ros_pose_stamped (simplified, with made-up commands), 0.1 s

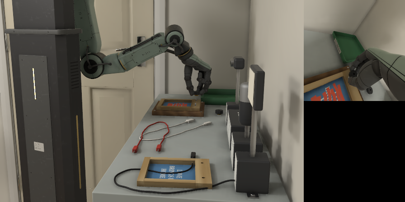R 305 -414 75, 0 0 -100, 85 -53 0, 19, tips 20 37 148, 31 75 150, 7 75 150, -14 51 68. Base. Camera -1142 -960 373, 87 45 -22, 46 -89 -1
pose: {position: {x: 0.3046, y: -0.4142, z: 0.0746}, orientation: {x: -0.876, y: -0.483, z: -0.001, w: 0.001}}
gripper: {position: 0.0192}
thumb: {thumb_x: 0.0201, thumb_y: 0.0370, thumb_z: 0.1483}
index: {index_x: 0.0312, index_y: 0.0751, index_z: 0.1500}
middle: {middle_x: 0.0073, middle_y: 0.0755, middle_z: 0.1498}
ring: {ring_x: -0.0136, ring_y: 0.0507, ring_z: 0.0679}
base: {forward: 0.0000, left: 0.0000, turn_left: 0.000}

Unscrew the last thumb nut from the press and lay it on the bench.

pose: {position: {x: 0.3080, y: -0.4243, z: 0.0735}, orientation: {x: -0.888, y: -0.460, z: -0.001, w: 0.001}}
gripper: {position: 0.0041}
thumb: {thumb_x: 0.0203, thumb_y: 0.0578, thumb_z: 0.1413}
index: {index_x: 0.0286, index_y: 0.0628, index_z: 0.1460}
middle: {middle_x: 0.0075, middle_y: 0.0657, middle_z: 0.1461}
ring: {ring_x: -0.0136, ring_y: 0.0507, ring_z: 0.0678}
